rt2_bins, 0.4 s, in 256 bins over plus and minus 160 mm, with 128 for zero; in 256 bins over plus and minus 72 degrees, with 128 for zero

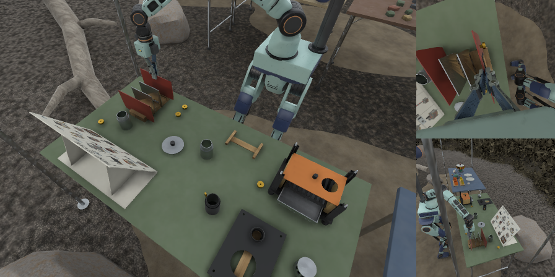R 385 -492 155, 1 5 -100, -100 0 -1, 2. Base. Camera 1024 240 866, -50 -33 -80, -55 84 0

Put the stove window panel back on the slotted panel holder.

0 127 128 123 128 128 128 254 128 128 128
